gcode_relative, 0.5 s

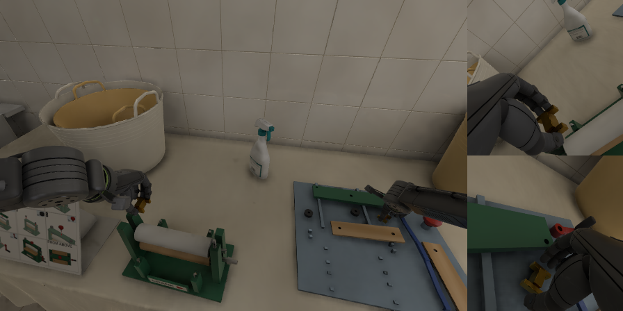R 532 -573 34, 0 1 -100, 49 -87 -1, 44, tips 13 11 104, 18 67 105, 3 68 105, -11 68 102, -23 70 92. L 448 180 281, 0 0 -100, -96 28 0, 29, tips 13 -17 104, 17 -59 106, 3 -59 105, -10 -53 103, -23 -54 92. Base. Camera 139 -7 658, 77 -6 -63, -7 -100 0

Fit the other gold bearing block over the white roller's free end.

T1 G91 G1 X0.0 Y0.4 Z-3.1 A0.0 B0.0 C0.0 S36.8
T1 M100 (thumb) -0.1 6.4 -0.2
T1 M100 (index) 0.0 -4.8 0.0
T1 M100 (middle) 0.0 -4.2 -0.5
T1 M100 (ring) 0.0 -6.7 0.0
T1 M100 (little) -0.9 -6.0 0.0
T2 G91 G1 X0.0 Y0.0 Z0.0 A0.0 B0.0 C0.0 S14.5
